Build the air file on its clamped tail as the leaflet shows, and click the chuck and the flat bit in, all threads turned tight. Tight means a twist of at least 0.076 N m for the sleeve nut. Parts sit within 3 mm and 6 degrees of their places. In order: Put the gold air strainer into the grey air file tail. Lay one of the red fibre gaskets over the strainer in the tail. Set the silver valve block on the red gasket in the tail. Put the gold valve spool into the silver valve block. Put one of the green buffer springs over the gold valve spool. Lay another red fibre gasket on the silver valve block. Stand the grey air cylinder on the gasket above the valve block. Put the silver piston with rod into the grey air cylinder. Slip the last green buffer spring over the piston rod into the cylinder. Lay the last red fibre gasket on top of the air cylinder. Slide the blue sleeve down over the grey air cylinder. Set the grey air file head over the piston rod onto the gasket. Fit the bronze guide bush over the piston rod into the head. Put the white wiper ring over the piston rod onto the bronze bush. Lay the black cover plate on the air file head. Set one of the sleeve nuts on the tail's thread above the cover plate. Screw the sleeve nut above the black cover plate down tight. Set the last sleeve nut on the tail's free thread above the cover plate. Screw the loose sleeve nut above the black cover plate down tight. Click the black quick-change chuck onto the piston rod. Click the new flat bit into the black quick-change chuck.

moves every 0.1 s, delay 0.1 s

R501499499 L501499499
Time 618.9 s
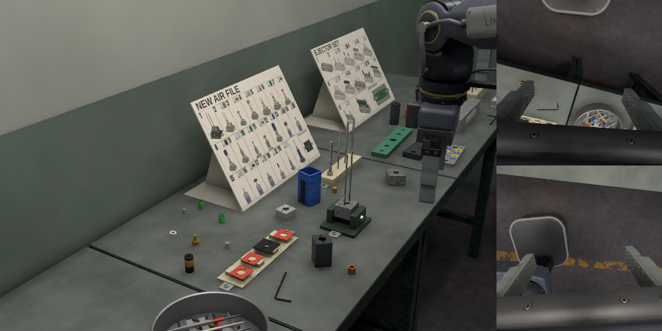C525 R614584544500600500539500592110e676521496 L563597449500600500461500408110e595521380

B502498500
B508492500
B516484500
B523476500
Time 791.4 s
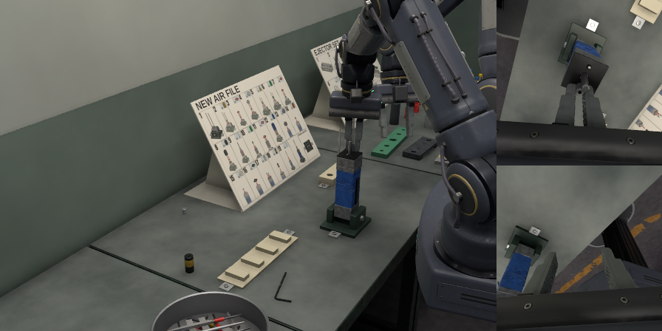C525 R588637598504594466599500512055e632526591 L555633569500600499407500537009e557535501

L503500497500559500500
L503500497500559500500
L502500497500555500510
L501499498500535499505
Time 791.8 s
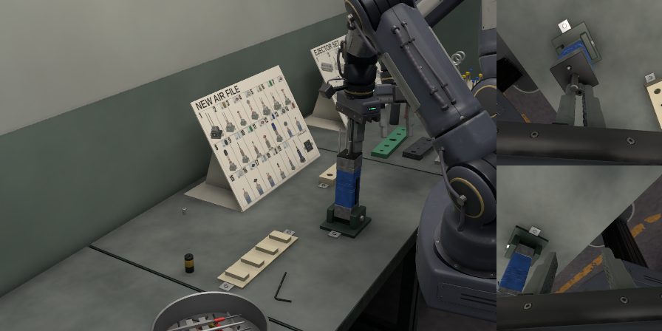C525 R588637598504594466599500512055e632526591 L556633567500600499470500595009e549538498

L501499499501511499500
L500499501501480500500
L499500502500454500500
L499499502500442500500
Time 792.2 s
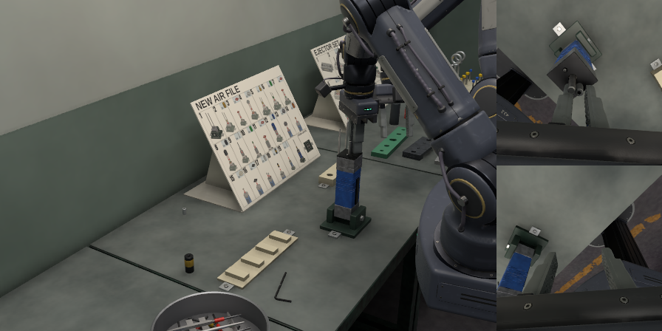C525 R588637598504594466599500512055e632526591 L556633568500600500469500595014e548539498

L498499501500440500500
L498499501500441500500
L497499500500441500500
L497499499500442501500
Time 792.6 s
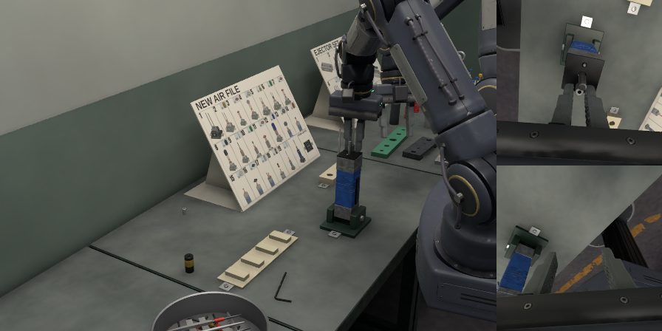C525 R588637598504594466599500512055e632526591 L555633569501600500406501534014e555536500

L498499499500446501486
L499499499500465500500
L500499498500489500500
L501500498500521500500
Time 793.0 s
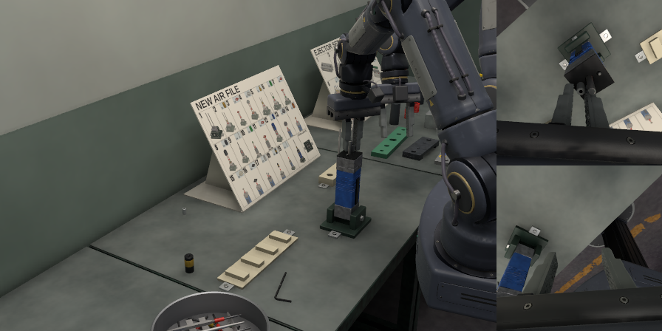C525 R588637598504594466599500512055e632526591 L554633569500600500404500471014e562534502

L503500499500546500500
L504500498500557499500
L504500498500559499500
L503500497500558500500
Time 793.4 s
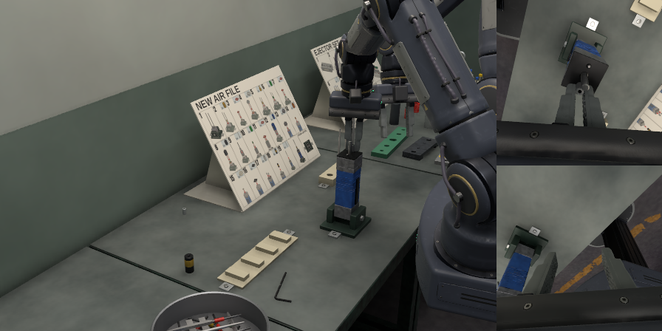C525 R588637598504594466599500512055e632526591 L555633569500600500407500537009e557535501

L503500496500559500500
L502500496500558500500
L501500496500555500510
L501500497501537499505
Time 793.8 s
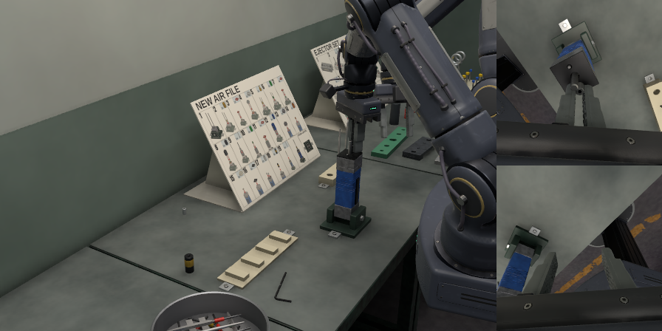C525 R588637598504594466599500512055e632526591 L556633567500600499469500595009e549538498

L500500499501512499500
L499500501500479500500
L500499502500454500500
L500498502500443500500
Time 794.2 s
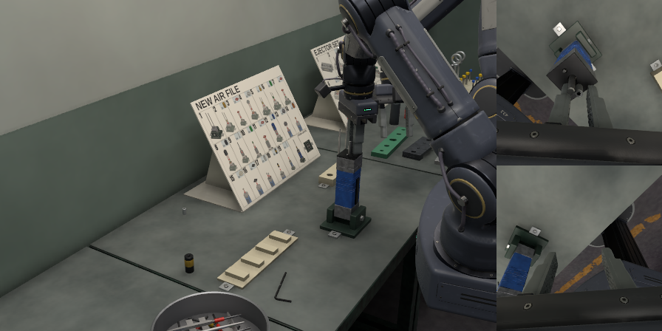C525 R588637598504594466599500512055e632526591 L556633568500600500469500595015e547539498

L499499501500440500500
L498499501500441500500
L497499500500441500500
L497499499500443500500
